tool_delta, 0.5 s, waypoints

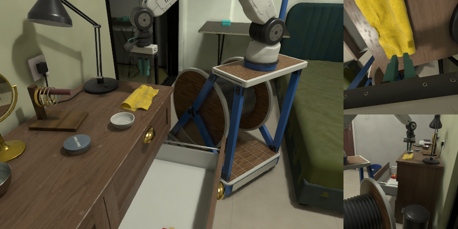R -120 380 989, 0 100 0, -93 0 38, 13. Camera 912, 0 52 86, 100 0 0

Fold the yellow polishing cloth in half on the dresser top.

R579436554500500479508
